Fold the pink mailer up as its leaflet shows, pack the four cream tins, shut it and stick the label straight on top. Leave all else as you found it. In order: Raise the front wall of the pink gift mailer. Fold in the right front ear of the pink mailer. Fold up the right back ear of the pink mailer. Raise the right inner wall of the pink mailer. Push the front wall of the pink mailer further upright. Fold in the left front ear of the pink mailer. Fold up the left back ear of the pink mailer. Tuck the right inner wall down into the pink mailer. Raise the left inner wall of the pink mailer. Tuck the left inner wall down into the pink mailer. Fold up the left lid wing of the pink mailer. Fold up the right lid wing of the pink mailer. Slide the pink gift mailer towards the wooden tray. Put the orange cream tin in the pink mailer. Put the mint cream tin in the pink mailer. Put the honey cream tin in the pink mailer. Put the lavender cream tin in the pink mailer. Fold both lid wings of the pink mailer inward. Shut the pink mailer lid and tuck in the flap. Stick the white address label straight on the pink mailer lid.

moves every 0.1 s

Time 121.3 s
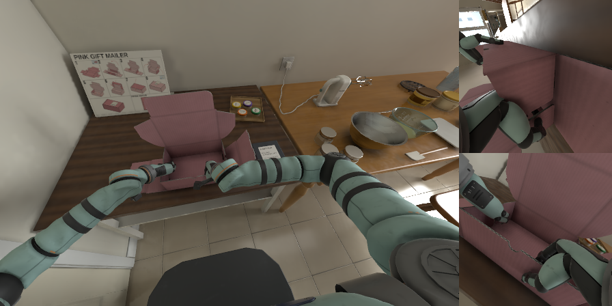C551 R483630328473596494482501598000t516525604i517538603m504537603e574586312 L439635346474557578404490475000t513471591i517459591m505462553e389599246 E489543

R501478497501499500500t500498500i500501499m500500498e501489506
R501475499500496500500t500497499i500501499m500501498e503484509
R500473499500493500500t499493500i501513501m499515501e504482509
R501472500500491500500t498489500i501523502m499523502e507480508
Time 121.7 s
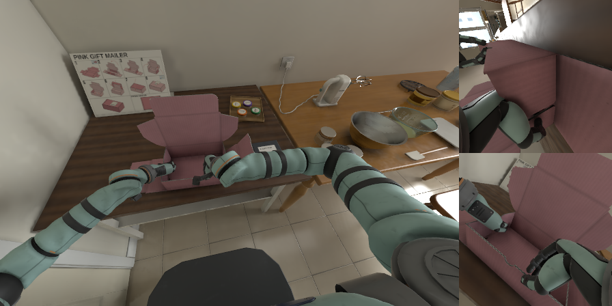C551 R483620327473596494477500597006t516522603i518541602m503541602e574580315 L439635346474557578404490475000t513471591i517459591m505462553e389599246 E489543

R509472501501490499500t498485501i500526503m500527503
R520472503502488499500t498483501i500524502m501524502
R533473507504486498500t498482500i499521501m501521501
R543474511505485497500t499489500
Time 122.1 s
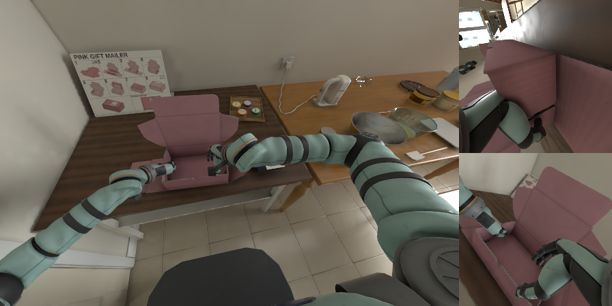C551 R492608329476597493459497591054t513504605i518571605m503571605e586569315 L439635346474557578404490475000t513471591i517459591m505462553e389599246 E489543

R547480512505484496500t499496500
R546487511505484497500
R540494512505484498500
R534499514505485498500
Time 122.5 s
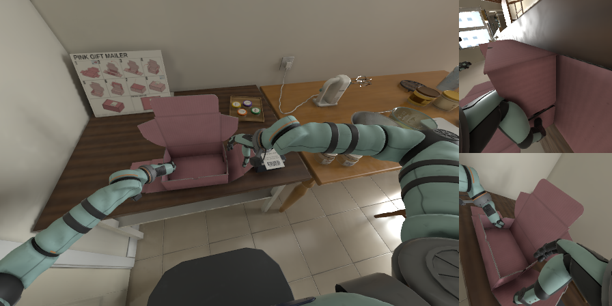C551 R511602334482598496438492578066t512500605i517578605m504579605e607558305 L439635346473557578404489475000t513471591i517459591m505462553e389599246 E489543

R531501516505485498500
R529501516505485498500
R528501515504486498500
R527501515504486499500
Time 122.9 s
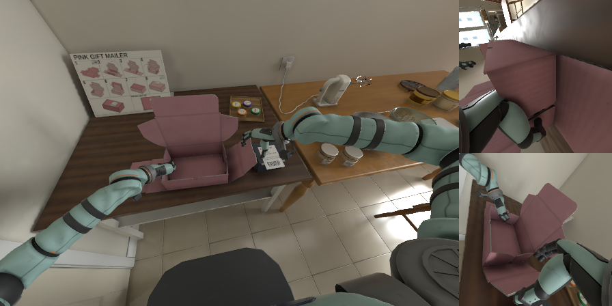C551 R525603342485599499423489562066t512500605i517578605m504579605e615551297 L439635346473557578404489475000t513471591i517459591m505462553e389599246 E489543

R525501516505486499500
R522501515505487499500
R513501509503491500500
hold
